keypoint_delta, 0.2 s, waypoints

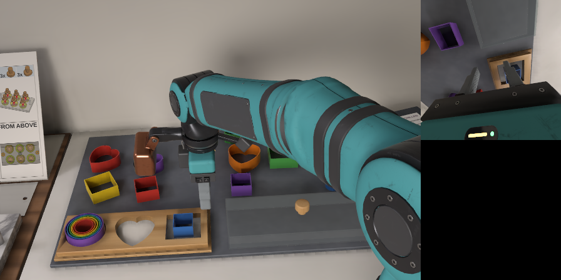R -48 664 775, 0 100 0, 2 0 -100, 54. Camera 734, -3 57 82, 100 6 0

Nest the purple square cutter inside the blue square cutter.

R555503557501501500499501500
